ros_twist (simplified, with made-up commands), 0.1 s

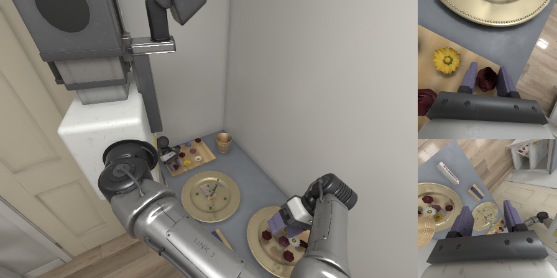R 413 -332 409, -58 2 -82, -81 11 58, 60. L 142 297 41, 35 -54 -77, -83 -55 0, 39. Base. Camera 151 -542 975, 17 73 -66, 97 -23 0

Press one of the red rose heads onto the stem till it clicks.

right_twist: {linear: {x: 0.000, y: 0.000, z: 0.000}, angular: {x: 0.00, y: 0.00, z: 0.00}}
right_gripper: {position: 0.060}
left_twist: {linear: {x: 0.000, y: 0.000, z: 0.000}, angular: {x: 0.00, y: 0.00, z: 0.00}}
left_gripper: {position: 0.037}
cmd_vel: {linear: {x: 0.000, y: 0.000}, angular: {z: 0.00}}
